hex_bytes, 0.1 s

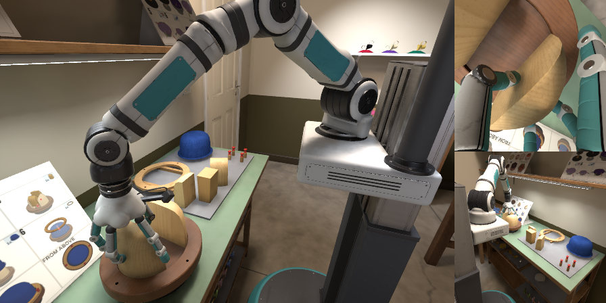R -220 411 393, -1 100 1, -62 0 -79, 50, tips 0 -35 147, 94 -30 144, 18 26 146, -19 27 146, -100 -33 140. Base. Camera 1349, 1 40 92, 100 -2 0

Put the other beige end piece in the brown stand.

800800800800800800A858007E98058008008008108128007F1812800800800800800800800
